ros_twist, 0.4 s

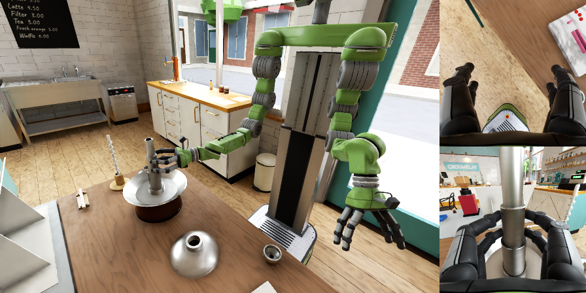R 718 -280 224, 91 -41 0, -41 -91 0, 32, tips 18 -23 146, 18 25 146, -18 25 146, -18 -23 146. L 491 415 168, 35 35 -87, 71 -71 0, 126, tips 18 74 147, 18 -74 147, -18 -74 147, -18 74 147. Base. Camera 1035 365 642, -65 -60 -46, -68 73 1

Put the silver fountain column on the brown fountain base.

right_twist: {linear: {x: -0.001, y: 0.000, z: 0.004}, angular: {x: 0.00, y: 0.00, z: 0.00}}
right_gripper: {position: 0.034}
right_thumb: {thumb_x: 0.000, thumb_y: -0.080, thumb_z: 0.037}
right_index: {index_x: 0.000, index_y: 0.112, index_z: 0.059}
right_middle: {middle_x: 0.000, middle_y: 0.111, middle_z: 0.059}
right_ring: {ring_x: 0.000, ring_y: -0.108, ring_z: 0.055}
left_twist: {linear: {x: 0.000, y: 0.000, z: 0.000}, angular: {x: 0.00, y: 0.00, z: 0.00}}
left_gripper: {position: 0.126}
left_thumb: {thumb_x: 0.000, thumb_y: 0.000, thumb_z: 0.000}
left_index: {index_x: 0.000, index_y: 0.000, index_z: 0.000}
left_middle: {middle_x: 0.000, middle_y: 0.000, middle_z: 0.000}
left_ring: {ring_x: 0.000, ring_y: 0.000, ring_z: 0.000}
cmd_vel: {linear: {x: 0.000, y: 0.000}, angular: {z: 0.000}}
